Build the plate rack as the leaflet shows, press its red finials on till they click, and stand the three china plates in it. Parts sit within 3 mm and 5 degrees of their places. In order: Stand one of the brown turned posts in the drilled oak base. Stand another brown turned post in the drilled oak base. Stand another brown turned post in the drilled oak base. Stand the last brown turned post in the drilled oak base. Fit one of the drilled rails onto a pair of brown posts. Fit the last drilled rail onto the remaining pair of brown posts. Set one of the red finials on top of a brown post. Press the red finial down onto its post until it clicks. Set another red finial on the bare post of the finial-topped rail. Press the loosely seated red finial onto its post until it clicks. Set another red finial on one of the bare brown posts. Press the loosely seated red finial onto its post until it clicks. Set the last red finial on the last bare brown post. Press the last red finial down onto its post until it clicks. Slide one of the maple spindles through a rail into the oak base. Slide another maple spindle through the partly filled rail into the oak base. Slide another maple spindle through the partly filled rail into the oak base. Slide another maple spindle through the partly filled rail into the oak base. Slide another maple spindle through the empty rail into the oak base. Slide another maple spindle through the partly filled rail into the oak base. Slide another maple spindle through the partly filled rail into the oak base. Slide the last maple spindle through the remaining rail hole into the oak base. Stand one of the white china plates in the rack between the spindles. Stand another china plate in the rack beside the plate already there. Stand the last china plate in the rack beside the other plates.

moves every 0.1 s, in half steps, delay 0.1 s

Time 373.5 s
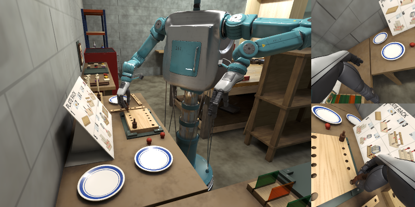C523 R456607496513599508446514417014t516532624i524561625m507560626e466555586 L559567399500600500569500572096t515512623i521394624m504394625e646501428

R507510504
R506510503
R501508501
R497506500
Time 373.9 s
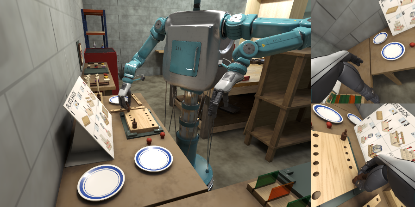C523 R457609497513599508446514417014t516532624i524561625m507560626e467556586 L559567399500600500569500572096t515512623i521394624m504394625e646501428

R496502499
R496502499499500501500t500512496
R499502499499500504500
R501500501496500510500
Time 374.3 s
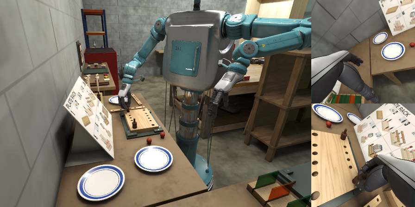C523 R457610497513599507445513417014t516532624i524561625m507560626e467556586 L559567399500600500569500572096t515512623i521394624m504394625e646501428

R508498503493500516500
R510500504493500518500
R510502504493500518500
R508504503494500514500
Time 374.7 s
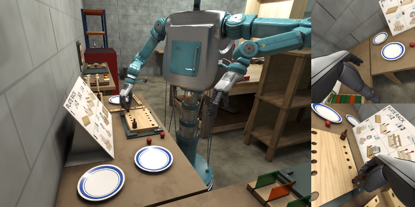C523 R458610497501600503445503417014t516532624i524561625m507560626e471558590 L559567399500600500569500572096t515512623i521394624m504394625e646501428

R507504501497500511500
R504506501
R501510501
R501512501
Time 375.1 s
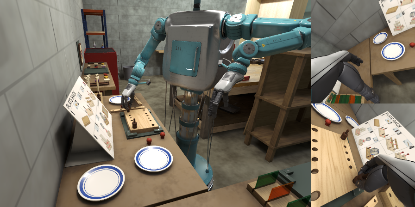C523 R459611497494600501445497417014t516532624i524561625m507560626e473559590 L559567399500600500569500572096t515512623i521394624m504394625e646501428

R501512501
R501512501
R501512501
R500510500
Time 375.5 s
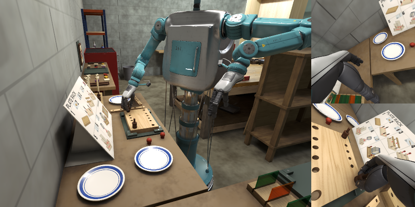C523 R459613497494600501445497417014t515532624i524561625m507560626e474559590 L559567399500600500569500572096t515512623i521394624m504394625e646501428

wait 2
Rt500511497i499495499m499493497
Rt500505499i500498500m500497499
Rt500499500i500501500m501500500
R500502503t500499500m500501500
Rt500498500i500502500m500502500
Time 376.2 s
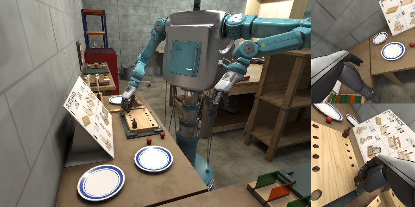C523 R459614497495600501445498417017t515530624i524562626m507562626e474559590 L559567399500600500569500572096t515512623i521394624m504394625e646501428

Rt500498500i500502500m500502500
Rt500496500i500503500m500504500
Rt500496500i500506500m500508499
Ri500504500m500506499
Ri500502500m500502499
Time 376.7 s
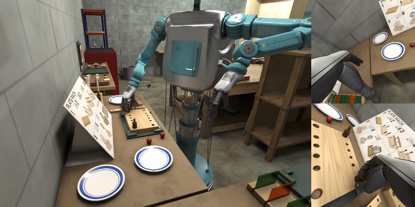C523 R459614497495600501445498417027t515526624i524568626m507568626e474559590 L559567399500600500569500572096t515512623i521394624m504394625e646501428

hold
R499482499
R499456499t500499500
R497436500t500496500i500503500m500503500
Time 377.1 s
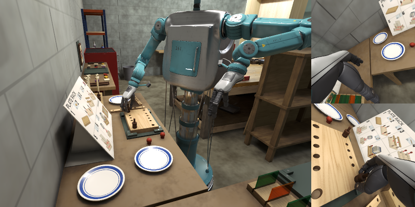C523 R459611497495600501445498417028t515526624i524569626m507569625e473558591 L559567399500600500569500572096t515512623i521394624m504394625e646501428

R494428503
R479436516
R453448532e457456531
R432466545500500497500
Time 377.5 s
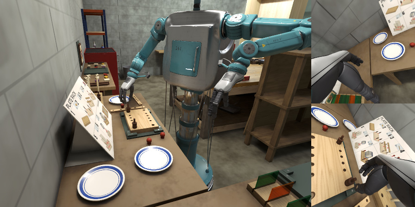C523 R455597500495600501445498417034t515522624i524571626m507572625e466552594 L559567399500600500569500572096t515512623i521394624m504394625e646501428

R419480552
R414490558500500497500
R412494559500500497500
R412496559500500497500
